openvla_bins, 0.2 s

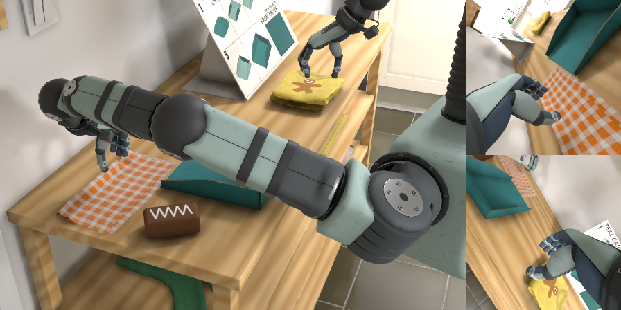R 195 -183 1322, 2 85 53, -99 -7 14, 46, tips 13 10 105, 18 69 105, 3 69 105, -10 69 102. L -232 8 1162, 2 83 55, -43 51 -75, 46, tips 13 -10 104, 18 -69 105, 4 -69 106, -10 -69 102. Base. Camera 1502, -2 -85 -53

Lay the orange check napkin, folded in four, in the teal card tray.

128 128 128 128 128 128 145 128 128 128 128 128 128 128 128 128 128 128 128 132 150 145 128 121 124 146 128 128 128 128 128 128 128 128 128 128 128 128 128 128 128
